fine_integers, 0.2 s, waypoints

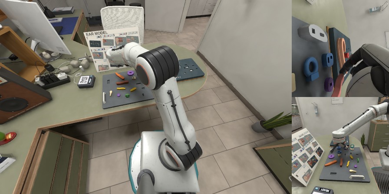R 568 125 61, -36 -56 -75, 76 -64 12, 53, tips 21 15 177, 21 115 178, 9 64 89, -14 60 80, -31 59 73. Camera 13 158 601, 56 0 -83, 0 -100 0
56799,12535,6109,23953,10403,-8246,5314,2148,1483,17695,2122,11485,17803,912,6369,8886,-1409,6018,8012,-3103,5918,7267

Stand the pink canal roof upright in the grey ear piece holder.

56116,14428,6229,26878,9645,-5301,3785,2169,2637,17655,2167,10412,17778,915,6378,8870,-1414,5974,8054,-3029,5888,7286
